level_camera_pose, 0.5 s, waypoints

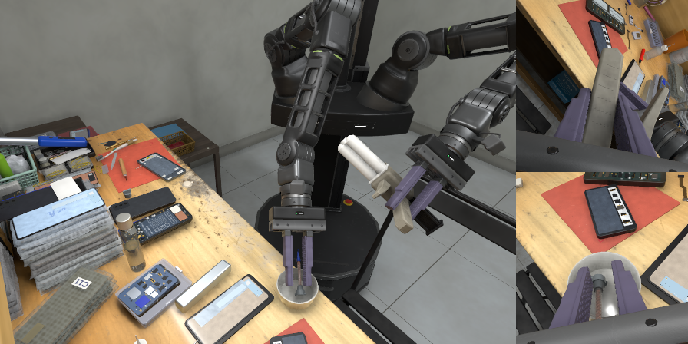R 87 554 405, 0 63 -78, -99 -11 -9, 25. L 277 419 464, -64 58 -49, -76 -55 34, 28. Camera 599, 1 58 81, 100 -1 0
R522639351500563422401489491025 L569605366436558451424445534028

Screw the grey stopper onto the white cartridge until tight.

R509629361495570429400495502036 L569605367436558450424445534000
